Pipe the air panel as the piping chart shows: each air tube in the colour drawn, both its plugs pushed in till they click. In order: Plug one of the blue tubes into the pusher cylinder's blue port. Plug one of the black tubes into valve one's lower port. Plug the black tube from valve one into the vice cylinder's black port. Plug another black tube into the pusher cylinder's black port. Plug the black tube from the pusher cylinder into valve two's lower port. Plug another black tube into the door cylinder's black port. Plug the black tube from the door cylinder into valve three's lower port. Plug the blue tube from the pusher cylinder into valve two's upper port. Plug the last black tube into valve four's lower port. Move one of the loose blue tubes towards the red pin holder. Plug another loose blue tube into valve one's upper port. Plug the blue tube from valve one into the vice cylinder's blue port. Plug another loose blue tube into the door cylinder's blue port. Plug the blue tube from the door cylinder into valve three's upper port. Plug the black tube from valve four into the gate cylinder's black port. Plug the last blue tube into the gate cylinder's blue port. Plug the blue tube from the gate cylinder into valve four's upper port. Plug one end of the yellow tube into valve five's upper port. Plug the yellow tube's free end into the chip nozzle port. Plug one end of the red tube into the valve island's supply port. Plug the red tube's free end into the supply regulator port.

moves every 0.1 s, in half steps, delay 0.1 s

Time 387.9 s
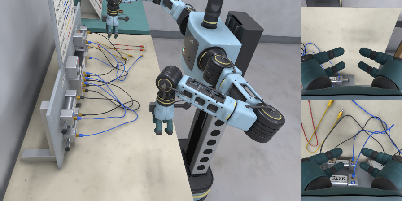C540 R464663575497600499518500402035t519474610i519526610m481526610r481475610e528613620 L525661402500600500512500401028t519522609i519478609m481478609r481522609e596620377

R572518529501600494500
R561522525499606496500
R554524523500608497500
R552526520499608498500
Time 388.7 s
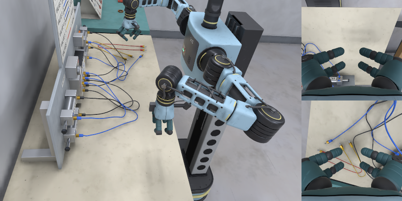C540 R488671584500600500410500456035t519474610i519526610m481526610r481475610e551622628 L525661402500600500512500401028t519522609i519478609m481478609r481522609e596621377

R549532520500608500500e555526502
R548540521500606500500e557530501
R545558518500598500500
R540578514499586498500
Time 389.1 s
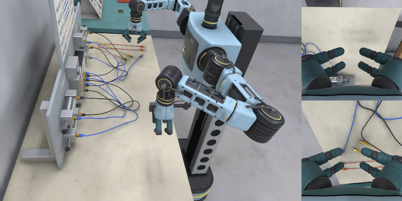C540 R496677588500600500402500519035t519474610i519526610m481526610r481475610e561627629 L525661402500600500512500401028t519522609i519478609m481478609r481522609e596620377

R529592510500558500500
R515594506500530500500
R507576502
R503552500
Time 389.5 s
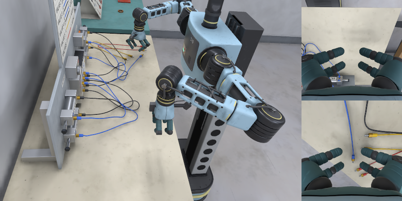C540 R500693589501600500413501550035t519474610i519526610m481526610r481475610e564627629 L525661402500600500512500401028t519522609i519478609m481478609r481522609e596620377

R503526500
hold
R502502499
hold
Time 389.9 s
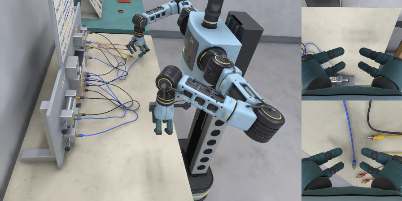C540 R500698590500600500413500550035t519474610i519526610m481526610r481475610e564627629 L525661402500600500512500401028t519522609i519478609m481478609r481522609e596620377

hold
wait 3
R500498500
hold
hold
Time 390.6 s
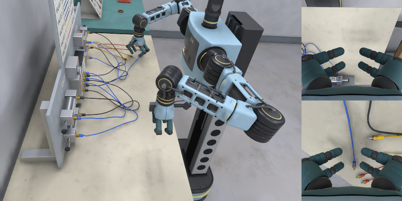C540 R500698589500600500413500550035t519474610i519526610m481526610r481475610e563626629 L525661402500600500512500401028t519522609i519478609m481478609r481522609e596620377

hold
R507516515500496500500t500504499i500495499m500495499r500505499
R513532528501494502500t500510499i500489499m500489499r500511499
R514544537501492502500t500510499r500511499
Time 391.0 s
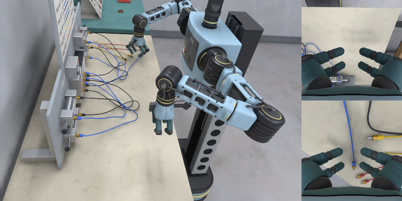C540 R500700591500600500413500548027t519478610i519522610m481522609r481479609e564627629 L525661402500600500512500401028t519522609i519478609m481478609r481522609e596620377

R513544536501492502500t500506500i500494500m500495500r500505500e519508498
R508538527500494500500t500501500i500499500m500499500
R507530518t500505497i500493496m500493496r500506496
R505524509t500503500i500497500m500497500r500503500
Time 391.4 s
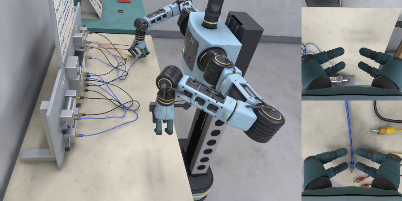C540 R502707596500600500411500545014t519485609i519515609m481515609r481485608e567627628 L525661402500600500512500401028t519522609i519478609m481478609r481522609e596621377

R503522503t500505497i500493496m500493496r500507496
R501520502t500499501i500501501m500501501r500499501
R501518502t500499501m500501502r500499502e486490501
R500512500
